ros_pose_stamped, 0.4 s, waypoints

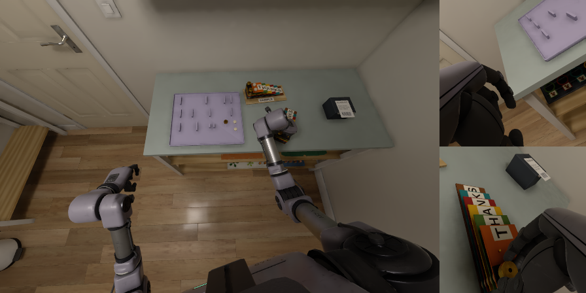R 461 -434 80, 0 0 -100, 0 -100 0, 20, tips 15 28 124, 22 63 125, 5 63 125, -12 43 55, -28 40 50. L 410 299 147, 0 0 -100, -99 15 0, 15, tips 15 -25 109, 23 -67 109, 5 -43 74, -11 -40 66, -27 -38 59. Base. Head -17 69. Camera 213 -16 784, 35 -11 -93, -29 -96 0
right_pose: {position: {x: 0.4610, y: -0.4342, z: 0.0804}, orientation: {x: -1.000, y: -0.001, z: 0.000, w: 0.000}}
right_gripper: {position: 0.0196}
right_thumb: {thumb_x: 0.0147, thumb_y: 0.0284, thumb_z: 0.1244}
right_index: {index_x: 0.0219, index_y: 0.0632, index_z: 0.1253}
right_middle: {middle_x: 0.0050, middle_y: 0.0627, middle_z: 0.1254}
right_ring: {ring_x: -0.0118, ring_y: 0.0430, ring_z: 0.0555}
right_little: {little_x: -0.0278, little_y: 0.0403, little_z: 0.0504}
left_pose: {position: {x: 0.4098, y: 0.2987, z: 0.1466}, orientation: {x: 0.651, y: -0.759, z: -0.001, w: 0.001}}
left_gripper: {position: 0.0151}
left_thumb: {thumb_x: 0.0152, thumb_y: -0.0252, thumb_z: 0.1086}
left_index: {index_x: 0.0227, index_y: -0.0673, index_z: 0.1093}
left_middle: {middle_x: 0.0050, middle_y: -0.0433, middle_z: 0.0739}
left_ring: {ring_x: -0.0113, ring_y: -0.0401, ring_z: 0.0658}
left_little: {little_x: -0.0271, little_y: -0.0377, little_z: 0.0592}
base: {forward: 0.0000, left: 0.0000, turn_left: 0.000}
head: {pan: -0.299, tilt: 1.201}

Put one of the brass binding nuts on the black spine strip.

right_pose: {position: {x: 0.4606, y: -0.4341, z: 0.0881}, orientation: {x: -0.997, y: -0.076, z: 0.000, w: 0.000}}
right_gripper: {position: 0.0264}
right_thumb: {thumb_x: 0.0147, thumb_y: 0.0239, thumb_z: 0.1242}
right_index: {index_x: 0.0220, index_y: 0.0680, index_z: 0.1252}
right_middle: {middle_x: 0.0050, middle_y: 0.0674, middle_z: 0.1252}
right_ring: {ring_x: -0.0117, ring_y: 0.0430, ring_z: 0.0554}
right_little: {little_x: -0.0276, little_y: 0.0404, little_z: 0.0504}
left_pose: {position: {x: 0.4096, y: 0.2987, z: 0.1465}, orientation: {x: 0.651, y: -0.759, z: -0.001, w: 0.001}}
left_gripper: {position: 0.0152}
left_thumb: {thumb_x: 0.0151, thumb_y: -0.0253, thumb_z: 0.1086}
left_index: {index_x: 0.0233, index_y: -0.0673, index_z: 0.1093}
left_middle: {middle_x: 0.0050, middle_y: -0.0433, middle_z: 0.0741}
left_ring: {ring_x: -0.0114, ring_y: -0.0400, ring_z: 0.0656}
left_little: {little_x: -0.0273, little_y: -0.0374, little_z: 0.0591}
base: {forward: 0.0001, left: 0.0002, turn_left: 0.000}
head: {pan: -0.296, tilt: 1.201}
